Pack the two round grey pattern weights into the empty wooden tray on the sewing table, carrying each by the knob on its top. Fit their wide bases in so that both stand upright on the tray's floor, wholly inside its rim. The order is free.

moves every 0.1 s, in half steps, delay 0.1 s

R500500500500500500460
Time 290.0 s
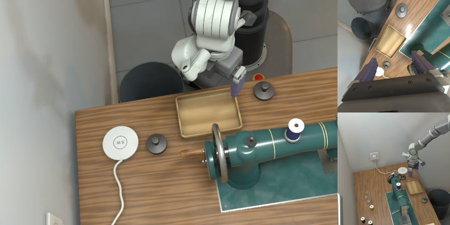C565 R505714363500600500580500440094e521600425

R515510514494494501460
R535524535488484504460
R553538554478474507466
R564544563473466509500
R565548561467462510500
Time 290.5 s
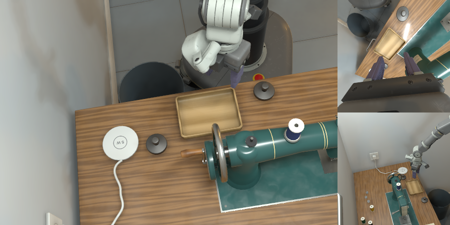C565 R510718368498600493585498447054e523598427

R563546558467460510500
R562546552467460510500
R561548549467460510500
R560552546467460510500
R562556545467460510500
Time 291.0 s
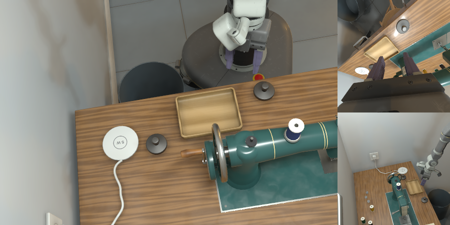C565 R522728378496595470596495472052e528594430

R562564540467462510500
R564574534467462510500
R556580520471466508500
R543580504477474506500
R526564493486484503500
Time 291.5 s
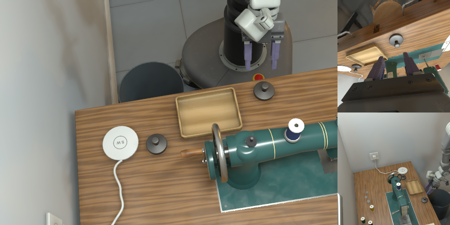C565 R534742385500587450600499498052e538604420

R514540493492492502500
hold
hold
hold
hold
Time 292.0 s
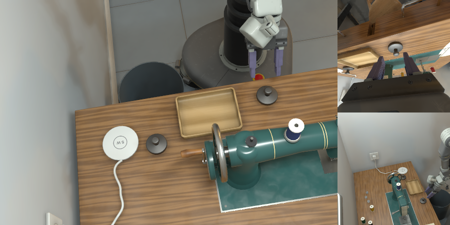C565 R537748384502584446600500503052e542615412

hold
R514494471500496500500
R527492444500494500500
R536498426498492499500
R534506429498492499500
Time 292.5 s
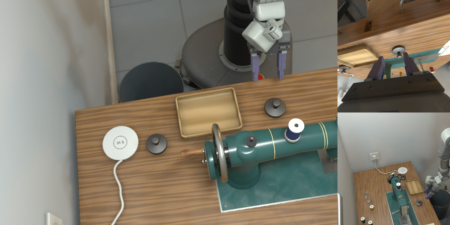C565 R539748379503584446600500505052e542614412

R524508451
R513506473
hold
hold
hold
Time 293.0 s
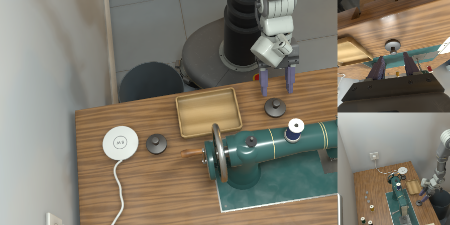C565 R543749371505584446600500508052e543616412

hold
R501514491
R501530479
R502542471
R504544469
R502538475
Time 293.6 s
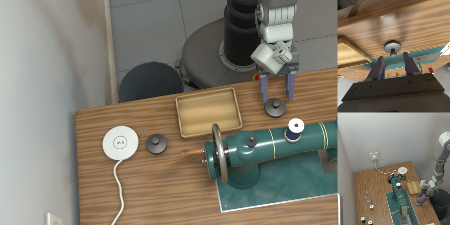C565 R543754368505584446600500508052e543619409

R502530482
R500518488
hold
hold
hold
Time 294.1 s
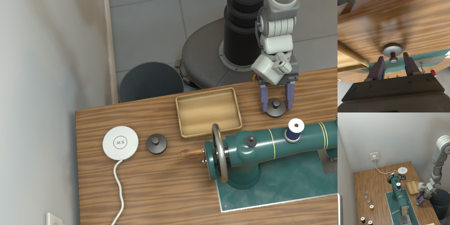C565 R544758365505584445600500508052e544625406

R500500500500500500460
R500500500500500500460
R500500500500500500460
hold
R500500500500500500460
R500498500500500500471
hold
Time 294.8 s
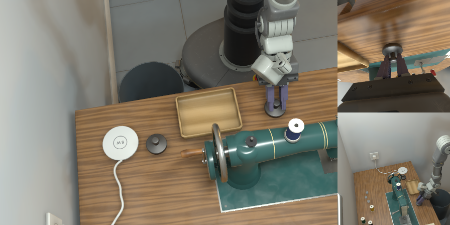C565 R544758365505584446600500508020e544625406

hold
R500494500
R497474501
R490450501
R468422501499508502500
R441410500499516502500
R406422498500526500500
R378446497500532500500
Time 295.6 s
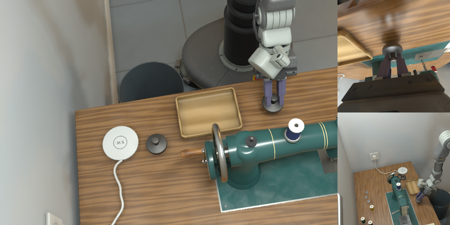C565 R540749365503584445600500505020e541616411

R362476496500534500500
R362496496500534500500
R381514499500526500500
R406522501500518500500
R442520501e473524487
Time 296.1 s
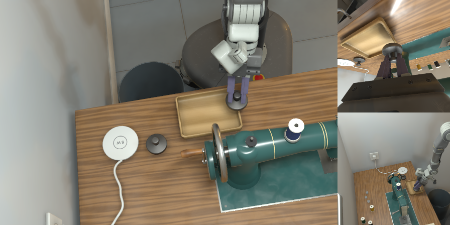C565 R515744364492584446599500484020e528612414

Re491514492
R490504501499502502500
hold
hold
hold
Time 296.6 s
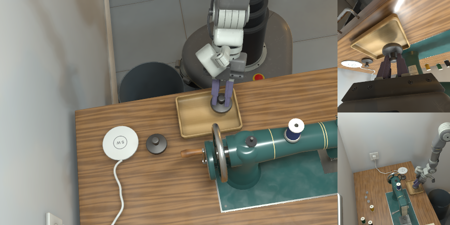C565 R508746364489584446598500480020e525615412

R501512498
R501526498
R501540498
R501542498
R502538501
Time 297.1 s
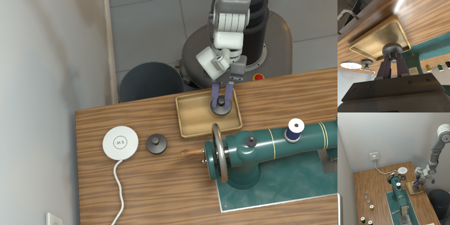C565 R508750364489583446598500480020e525618410

R502532501
R502524501
R500518500
hold
hold
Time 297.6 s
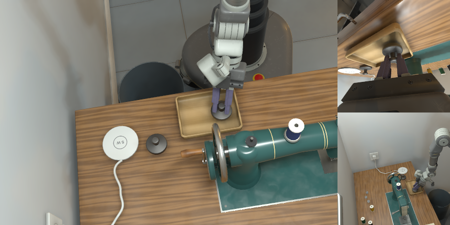C565 R508756363489584446598500480020e525624406

hold
hold
R500500500500500500532
hold
hold
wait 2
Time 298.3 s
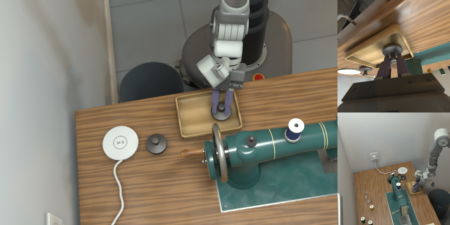C565 R508757363489584446598500480030e524625406

hold
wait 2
R501476513
R497452522
R479426525500504500500
R450418518500508500500
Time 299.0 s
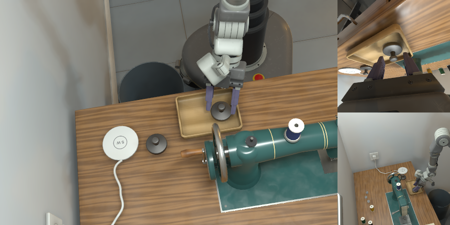C565 R508755365489584446598500480052e524622407

R416432493498514499500
R390456471497518501500
R374480452497520501500
R369498441499522502500
R369510437497522501500
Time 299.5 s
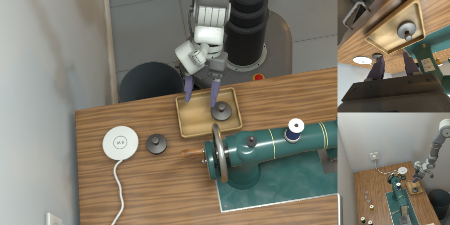C565 R493743363484583446596500471052e515613415

R378520435497522501500
R398530441497518501500
R423534450499514502500
R455526466
R479514481499504502500
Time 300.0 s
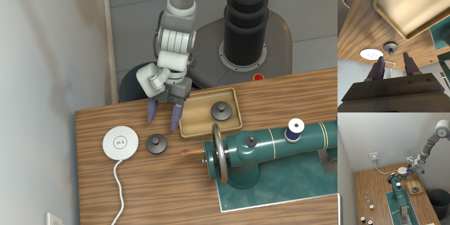C565 R470747351477583448591499459052e503623413

hold
hold
hold
R497516491
R493530481
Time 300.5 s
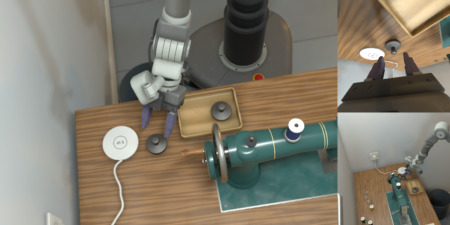C565 R467749349476582448590500457052e502625411

R489542474
R487542472
R488536478
R492528483
R495518490
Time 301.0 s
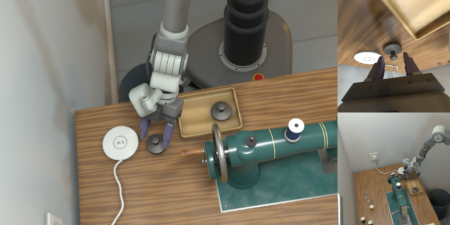C565 R465757344476582449590500457052e501633409

hold
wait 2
R500498500500500500460
R500498500500500500460
R500498500500500500460
hold
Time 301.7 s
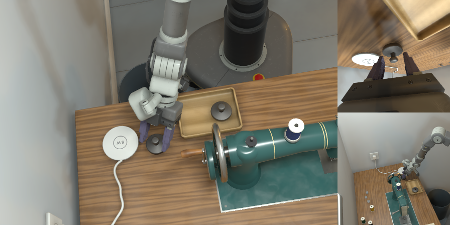C565 R465758343476582449590500457052e500636408

R500500500500500500469
hold
R502496501
R502478501
R507454504
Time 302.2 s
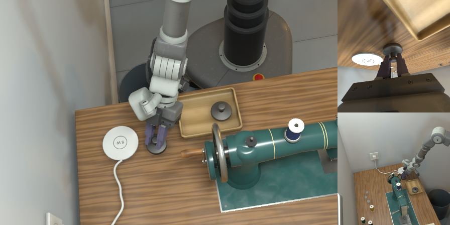C565 R465758343476582449590500457020e500636408

R517424514500498500500
R536410528500494500500
R562420545500490500500
R584444562500488500500
R596472572501488498500
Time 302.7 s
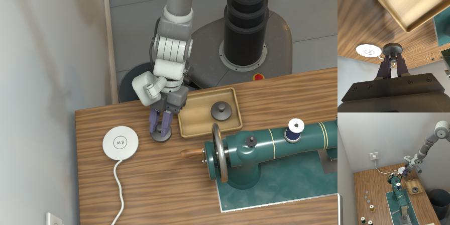C565 R471745347477582448592500460020e503623412

R598494573503488499500
R585512564503490499500
R565524550e542502487
R540522533e528510487
R520514518e515508491
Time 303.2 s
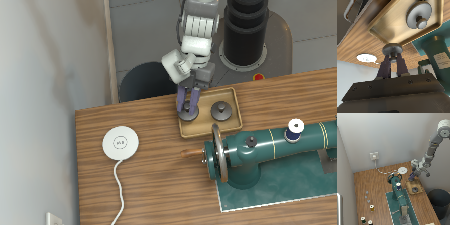C565 R487745360481583447594500466020e513616413

Re507504497
hold
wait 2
R507508500500498500500
R513522502
R513534502
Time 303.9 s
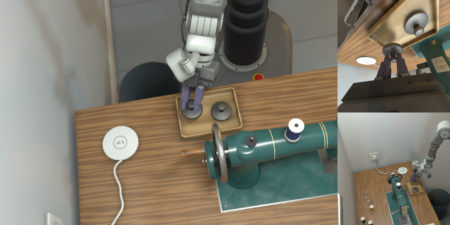C565 R489746361481583447594500467020e515617412

R509542501500498500500
R503540502
R501536503
R501528503
R501520503
